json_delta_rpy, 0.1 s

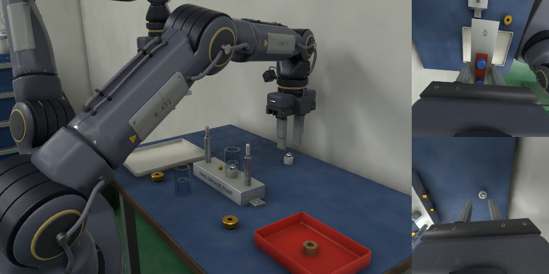R 594 51 58, -1 0 -100, 98 22 -1, 38. L 345 222 183, 0 0 -100, -98 -22 0, 43. Base. Camera 130 -674 367, 31 89 -33, 94 -34 -3

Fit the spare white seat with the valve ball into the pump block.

{"right": {"position": {"x": 1.3, "y": 2.3, "z": -3.2}}, "left": {"grip": 0.23}}
